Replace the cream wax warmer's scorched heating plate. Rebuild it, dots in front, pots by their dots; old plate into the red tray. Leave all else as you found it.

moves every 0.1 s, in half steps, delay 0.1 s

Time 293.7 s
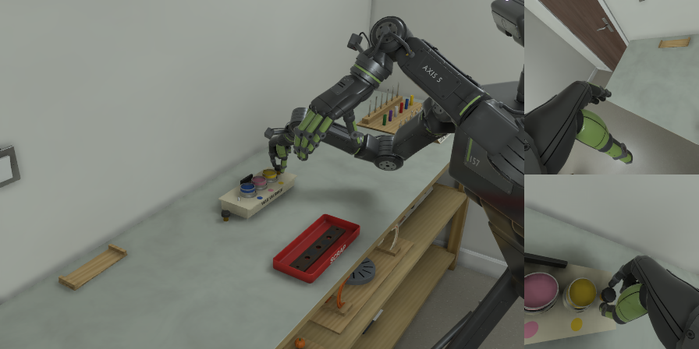C527 R512703659500600500451500587019t515523625i515570625m506544571r490541563l478540557e597680639 L530606490500600500595500533096t515512623i521394624m504394625r487393622l472396602e602590447

Rm500500502r500500502
R502484498m500500502
R502466498t500498500i500502500r500500502l501500501
R494458488500498500500
R485462472500494500500i500501500l501499501
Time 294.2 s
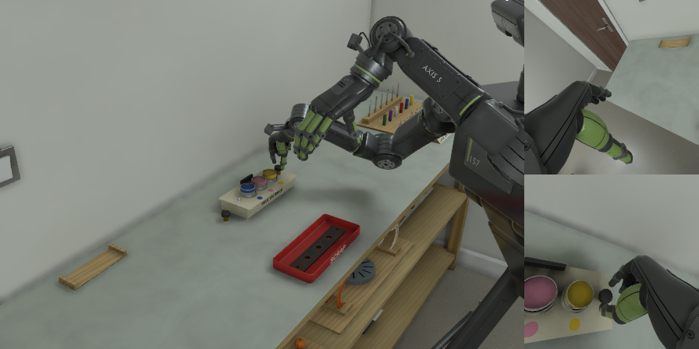C527 R512699659500600500451500587020t515523625i515571625m506543574r490541565l478540559e596680640 L530606490500600500595500533096t515512623i521394624m504394625r487393622l472396602e602590447

R469474451500488500500r500499500
R456488433500484500500
R446498418500482500500
R443500412500482500500
R441498408500480502500
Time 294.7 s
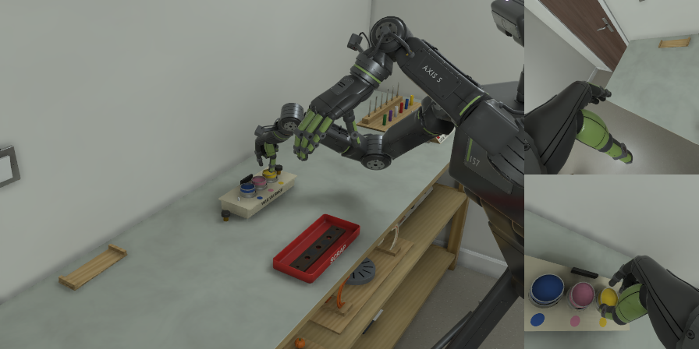C527 R500695642500600500440500580021t515522625i515572625m506543574r490540566l479539560e586677635 L530606490500600500595500533096t515512623i521394624m504394625r487393622l472396602e602590447

R441498408500480502500
R441498410500480500500
R441498410500480500500
R443498412500480502500
R446498418500482502500
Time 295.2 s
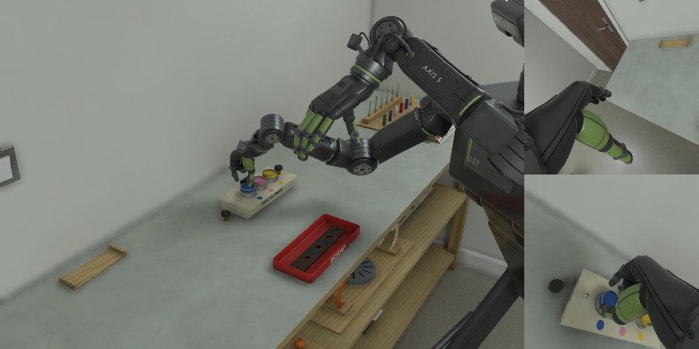C527 R483695617500600500426500567021t515522625i515572625m506543574r490540566l479539560e572675621 L530606490500600500595500533096t515512623i521394624m504394625r487393622l472396602e602590447

R456502431500484502500
R466508445500488502500
R479526465500492500500
R492544484
R500544494
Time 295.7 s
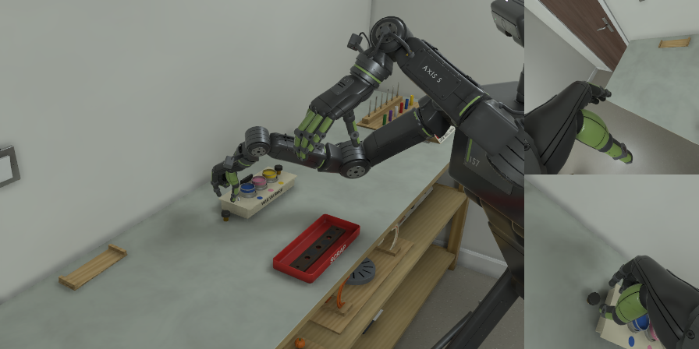C527 R472699602500600501418500557021t515522625i515572625m506543574r490540566l479539560e564671609 L530606490500600500595500533096t515512623i521394624m504394625r487393622l472396602e602590447

R502534498e506506502
R502520500
hold
hold
R504510500498500502500
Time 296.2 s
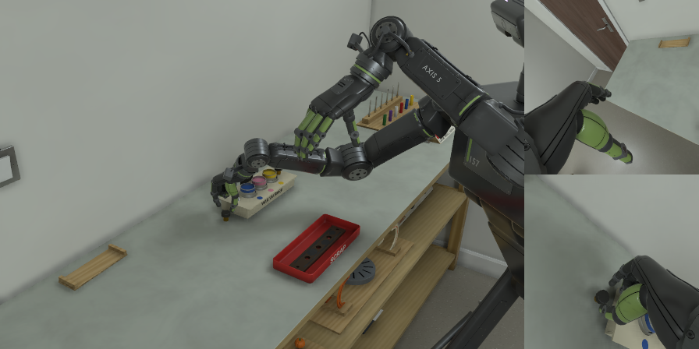C527 R472706602500600501418500558021t515522625i515572625m506543574r490540566l479539560e566673609 L530606491500600500595500533096t515512623i521394624m504394625r487393622l472396602e602590447

R504522500
R504524500
R502518500
R502510500
hold
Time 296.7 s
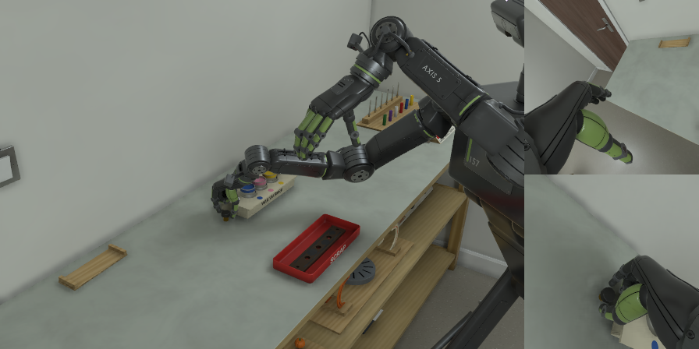C527 R472712602499600500418500558021t515522625i515572625m506543574r490540566l479539560e567674609 L530606490500600500595500533096t515512623i521394624m504394625r487393622l472396602e602590447

hold
Rt500506500i500494500
Ri500490500
Ri500495500
Rt500505500i500495500
Rt500503499i500497499
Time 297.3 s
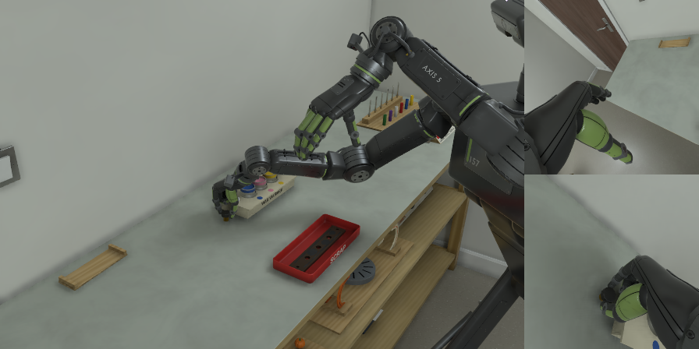C527 R472712602499600500418500558013t515526625i515565626m506543574r490540566l479539560e567674609 L530606490500600500595500533096t515512623i521394624m504394625r487393622l472396602e602590447

Rt501508498i501491498m500500498r500501498l500501498
Rt501513496i502486496m500500497r500500497l501500497
Rt501514496i502486496m500500497
Rt501515496i502485496m500500497r500500497l501500497
Rm500500497r500500497
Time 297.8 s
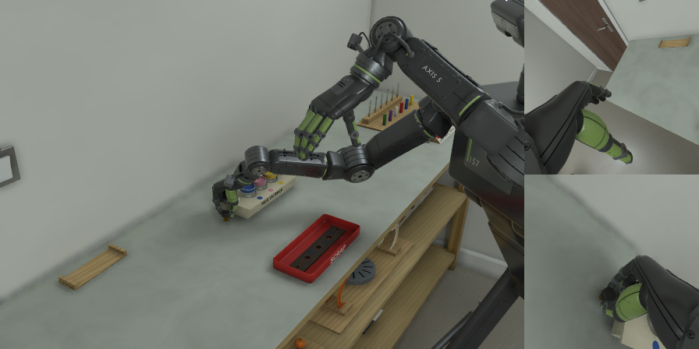C527 R472712602499600500418500558011t515528624i515564625m506544572r490540563l479539557e567674609 L530606490500600500595500533096t515512623i521394624m504394625r487393622l472396602e602590447

Rm500500497l500500498
Rm500500497r500500497l500500498
hold
R504494498m500500497r500501497l500501498
R504476498
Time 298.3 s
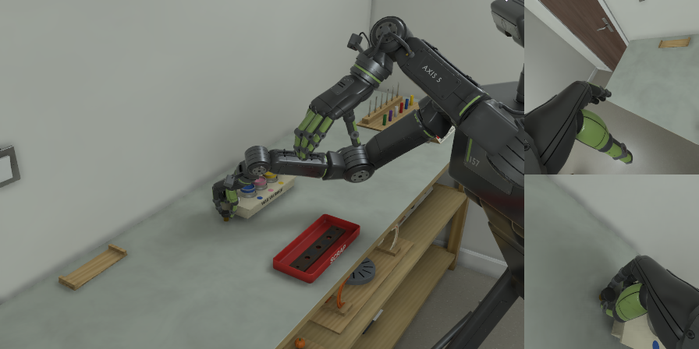C527 R472712602499600500418500558011t515528624i515564626m506544567r490540559l479539554e567674609 L530606490500600500595500533096t515512623i521394624m504394625r487393622l472396602e602590447

R502458500m500500497l500501498
R502438500m500500497r500501498
R506432500
R514442514
R525462531m500501499r499502499l500501499
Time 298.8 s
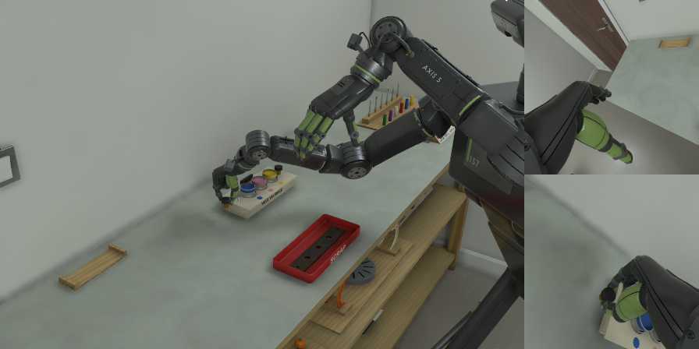C527 R472699603499600500418499557011t515528624i515564626m506544563r490541556l479540551e565672610 L530606490500600500595500533096t515512623i521394624m504394625r487393622l472396602e602590447

R535486545
R537500549
R531504539
R521502525
R512500510
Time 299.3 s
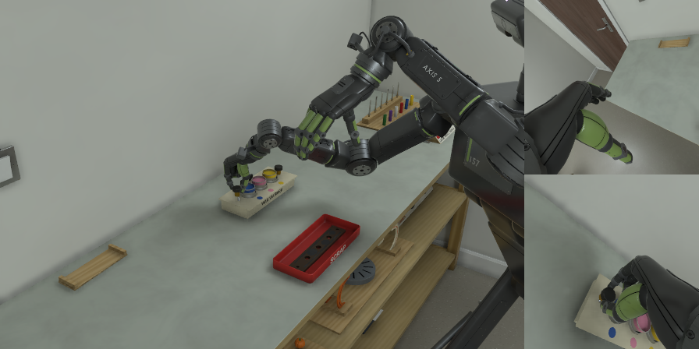C527 R480698614499600500418500558011t515528624i515564626m506545562r490543556l478541551e571675619 L530606491500600500595500533096t515512623i521394624m504394625r487393622l472396602e602590447

hold
R502496500
hold
hold
hold
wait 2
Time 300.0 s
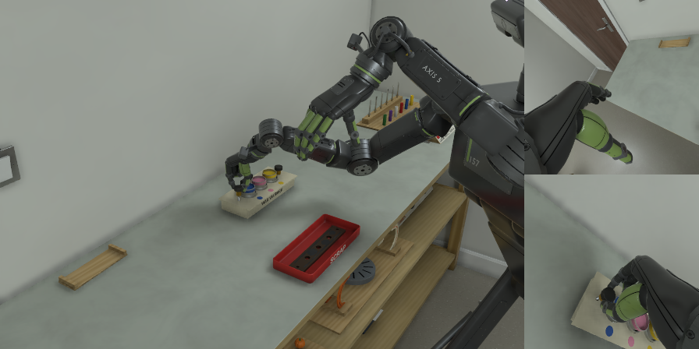C527 R481698615499600500418500558011t515528624i515564626m506545562r490543556l478541551e572675621 L530606490500600500595500533096t515512623i521394624m504394625r487393622l472396602e602590447

hold
R504498498
R504504496
R502508496
R502508496
R504508498
R504510500
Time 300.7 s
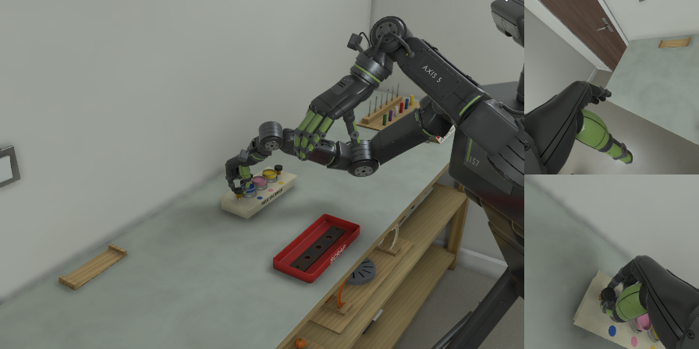C527 R481700614499600500418500558011t515528624i515564626m506545562r490543556l478541551e573676620 L530606490500600500595500533096t515512623i521394624m504394625r487393622l472396602e602590447

R504508500
hold
hold
R502498500500540500500
R502498500500580500500i503484494
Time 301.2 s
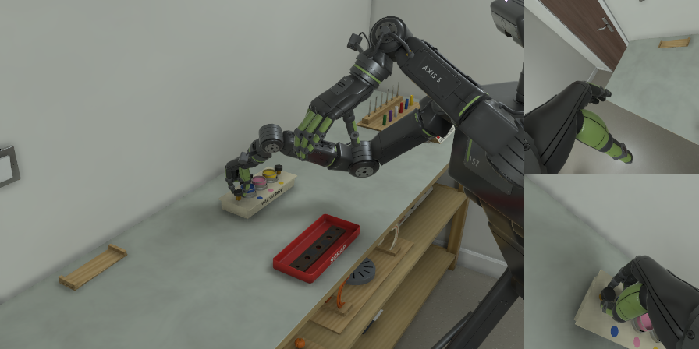C527 R481702615499600499420500561011t515528624i515564626m506545562r490543556l478541551e573676620 L530606490500600500595500533096t515512623i521394624m504394625r487393622l472396602e602590447

R502498498500596500500
R502498498500596500500e440452426
R502496498502586500500
R502492498502568500500
R504492498500538500500
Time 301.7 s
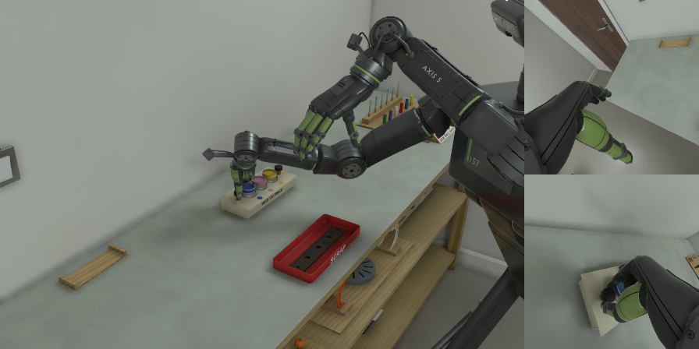C527 R481701615500600500492500600011t513528624i516563625m506545562r490543556l478541551e560667602 L530606490500600500595500533096t515512623i521394624m504394625r487393622l472396602e602590447

R504492498500514500500
Rt504516496
hold
Rt502512497i501488497
R502494500500496502500t500504499i500496499
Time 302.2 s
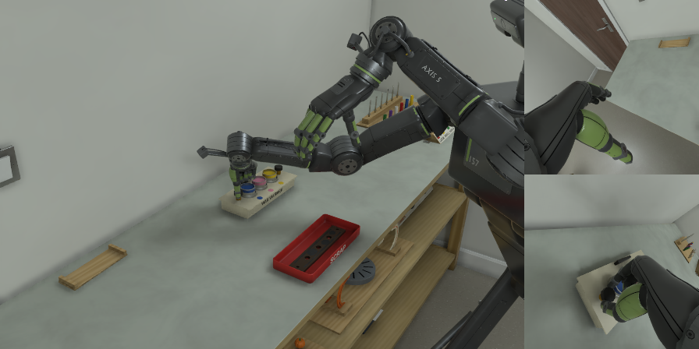C527 R481701614500600500503500600011t514528624i516564625m506545562r490543556l478541551e557663599 L530606491500600500595500533096t515512623i521394624m504394625r487393622l472396602e602590447

R502494500500488500500t499499500i500501500
R504494500500458500500t500496500i501503500
R504496498500424500500
R504498498500404500500
R504498498500398500500i500501500m500499502r500499502l500499501e556538582
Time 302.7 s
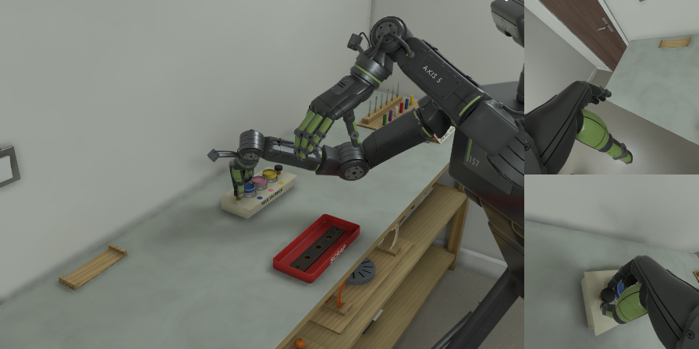C527 R481701614500600500463500593016t514525624i516567625m506545562r490543556l478541551e562670605 L530606490500600500595500533096t515512623i521394624m504394625r487393622l472396602e602590447

R504498498500396500500i499501500m500499505r500497503l501498503
R504498498500394498500t501500500m500498507r500498506l501498505
R504498498500396498500i499501500m500499507r500499504
R504498498498396500500t501504500i500497500m500500507r500500507l500500506
R504498498498396500500i500496499
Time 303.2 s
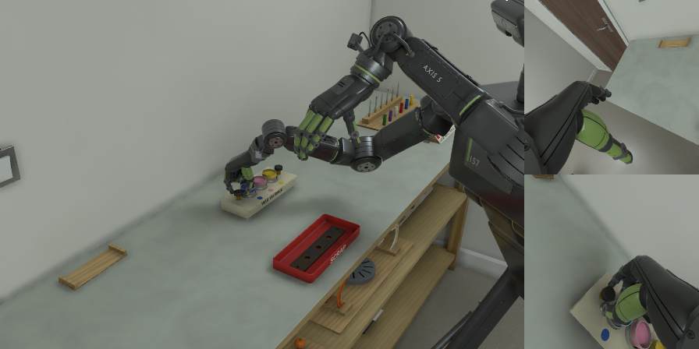C527 R481701614500600501402500520016t515524624i515569626m507543570r490541561l479539555e576675626 L530606491500600500595500533096t515512623i521394624m504394625r487393622l472396602e602590447

R502498500498400500500t501508498i501491498m500501501r500500502l500500502
R502496500498432500500t501511497i502488496m500500497r500500497l501501497
R502496500498472500500t501510497i502488497r500500497l501501497
Rt500510497m500500497r500500497
Rm500500497r500500497l500501498
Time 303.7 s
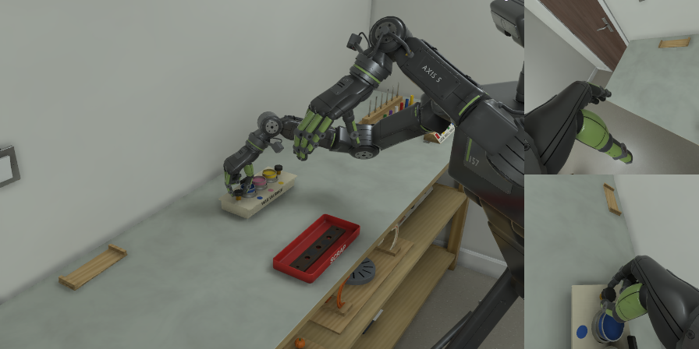C527 R481701614500600500408500460010t516529624i516565625m507543570r490540562l479540556e576669635 L530606490500600500595500533096t515512623i521394624m504394625r487393622l472396602e602590447

R504496500498504500500i501489497m500500497
R502496500500536500500m500500497r500500497l500500498
R502496498500574500500m500500497r500501497l500501498
R502496498500596502500
R502496498500604502500m500500497r500501498l500501498
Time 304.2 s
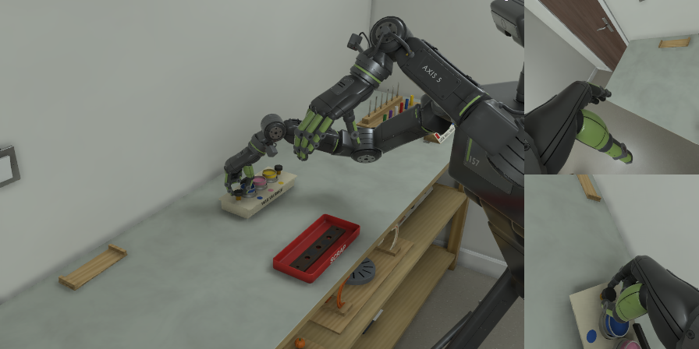C527 R481701614500600500400500496010t515530623i516565625m507543566r490541558l478541553e577671634 L530606490500600500595500533096t515512623i521394624m504394625r487393622l472396602e602590447

R502496500500606500500
R502496500500608500500
R502496500502608500500t502510498m500502499r500501499l500500499
R502496500502606500500t501509498i501490497
R504496500500602500500t501504499i501495499m500501500
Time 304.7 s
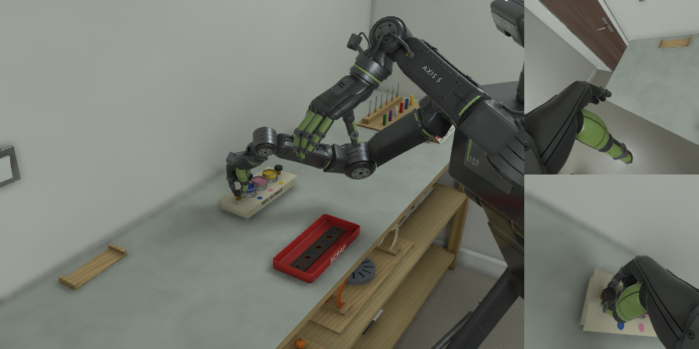C527 R481701614500600499443500582010t515529624i516565625m507544563r490542557l478542551e569675615 L530606490500600500595500533096t515512623i521394624m504394625r487393622l472396602e602590447

R504496500500600500500t500500499i500501500m500498501r500499501l500500501
R504496498502554500500t500499500i500502500
R504496498502474500500m500499500
R504498500500420498500
R506496500500400498500i500499500e554544578
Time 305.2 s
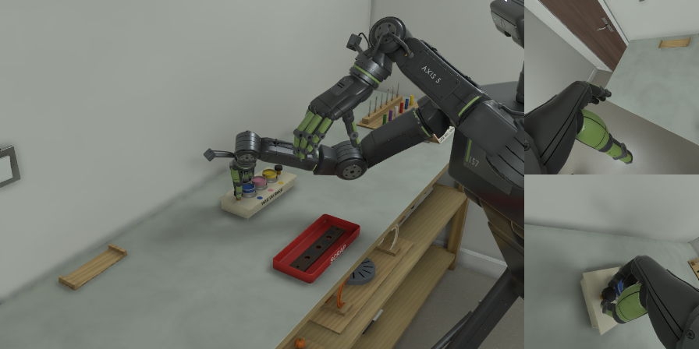C527 R481701614500600500474500596012t515528624i515568625m507543564r490541557l478542552e561668603 L530606490500600500595500533096t515512623i521394624m504394625r487393622l472396602e602590447

R504496500500396500500
R502498498500394500500
R502498496500394500500
R502496496498394500500
R502496498498394500500m499500511r500499509l501497508
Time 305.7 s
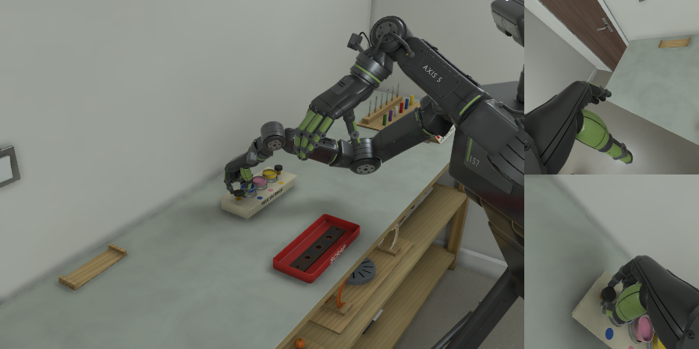C527 R481702614501600501405500531013t515528624i515568625m507543563r490541557l478542552e575676624 L530606491500600500595500533096t515512623i521394624m504394625r487393622l472396602e602590447

R504496500498396500500t500504500i500494499m499500510r500499507l501497507
R502494502498424500500t501509498i501489497m500501504r500500503l501499503
R500494502498500502500t501511498i502488497m500500497r500500497l501501497
R500496500498570502500t500511497i502488497r500500497l501501497
R502496498498600502500t500512497m500500497r500500497l501501498
